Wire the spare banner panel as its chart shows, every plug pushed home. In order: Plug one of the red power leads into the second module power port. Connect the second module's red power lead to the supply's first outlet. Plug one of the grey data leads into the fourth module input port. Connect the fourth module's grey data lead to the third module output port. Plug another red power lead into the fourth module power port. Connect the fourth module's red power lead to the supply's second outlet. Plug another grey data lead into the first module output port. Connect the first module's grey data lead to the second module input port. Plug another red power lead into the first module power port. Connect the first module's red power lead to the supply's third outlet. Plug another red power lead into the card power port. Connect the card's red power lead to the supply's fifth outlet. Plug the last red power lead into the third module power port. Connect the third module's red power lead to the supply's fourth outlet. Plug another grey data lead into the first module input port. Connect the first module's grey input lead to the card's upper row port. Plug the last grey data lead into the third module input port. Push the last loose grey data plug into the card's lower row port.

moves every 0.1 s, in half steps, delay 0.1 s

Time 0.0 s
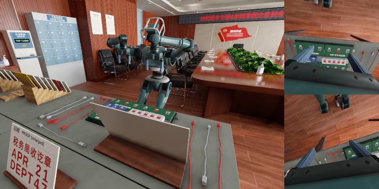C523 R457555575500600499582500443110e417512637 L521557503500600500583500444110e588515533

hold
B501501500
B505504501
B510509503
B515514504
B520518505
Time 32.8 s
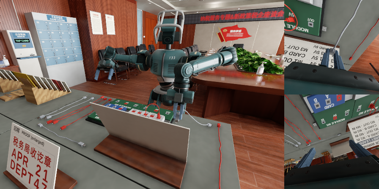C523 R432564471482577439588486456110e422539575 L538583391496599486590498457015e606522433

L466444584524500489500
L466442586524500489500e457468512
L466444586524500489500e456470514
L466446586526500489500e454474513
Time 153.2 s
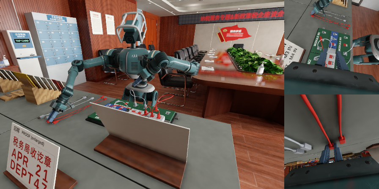C523 R347623440461571441583499444015e362553540 L489563445435569533545499589030e580547472

R534438506499506475500
R550432509500510466500
R561426512500512460500
R565424513500512458500
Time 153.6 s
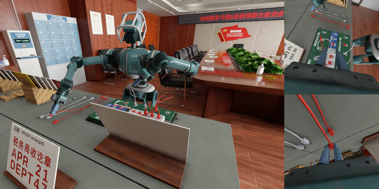C523 R357609442474578443576480438015e359545545 L489563445435569534545499589030e580547472

R567422514501512461500
R569424513503512461500
R571426513505512464500
R571428513506512466500
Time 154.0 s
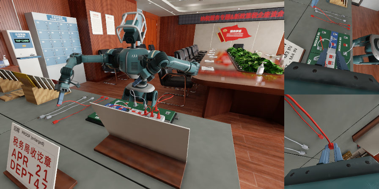C523 R371593445492584446563462432014e358539548 L489563445435569534545499589030e580547472

R575430514506512466500e504468499
R579438516509512465500
R586450520511514464500
R592464520512516462500
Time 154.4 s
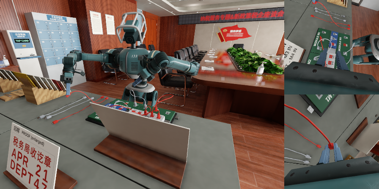C523 R387580449508587451545453424014e359534547 L489563445435569533545499589030e580547472

R600478522514516460500
R602488522517516459500
R604496523518516460500
R606500524520518460500
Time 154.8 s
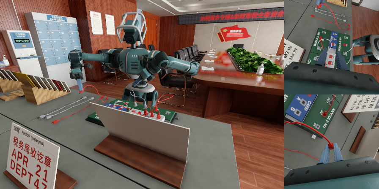C523 R408576454528587459521453415014e361534544 L489563445435569533545499589030e580547472

R608502524522516461500e513506477
R604504523524516461500e513506479
R603508525526516464500
R603510525527516464500
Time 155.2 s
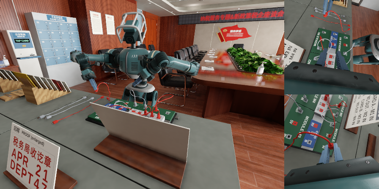C523 R431577459547583469499466406015e364536539 L489563445435569533545499589030e580547472

R605512526529514465500
R601512524529514465500
R592522521528512469500
R578534519524510476500
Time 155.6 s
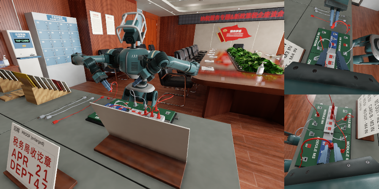C523 R451580464563575481484488402015e368541532 L489563445435569533545499589030e580547472

R554554514518506482500
R533570508510504488500
R512582502504502495500
R504586501e505536497
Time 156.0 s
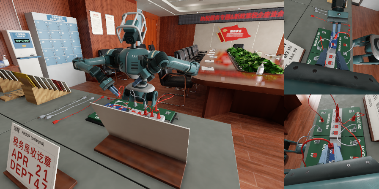C523 R460594466570570485480499402015e371551529 L489563445435569533545499589030e580547472

R499580502e504532499
R499564502
R498542501
R498522499
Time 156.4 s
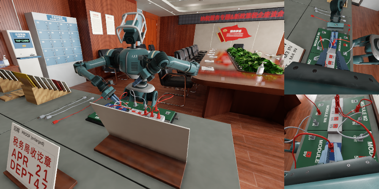C523 R460608466570570485480499402015e372557529 L489563445435569533545499589030e580547472

R499510498
R500504500
hold
hold
hold
